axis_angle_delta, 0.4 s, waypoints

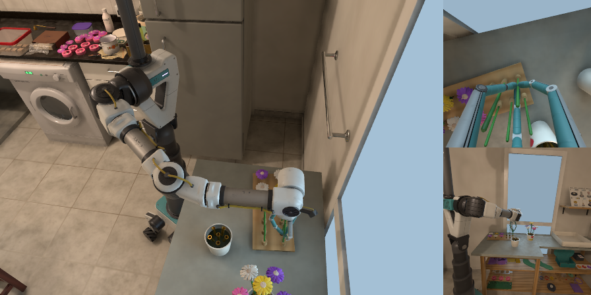R 694 -45 92, 4 -1 -100, -21 -98 0, 2, tips 0 -6 199, 8 5 200, -6 3 199. Base. Camera 907 -568 1127, -47 50 -73, 76 65 -5

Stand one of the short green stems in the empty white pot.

position: -1.1 -3.4 5.4; rotation: 0.85 -0.52 0.07 1.4; gripper: 0.0; thumb: 0.0 0.5 -0.2; index: -0.7 -0.4 -0.3; middle: 0.5 -0.3 -0.2
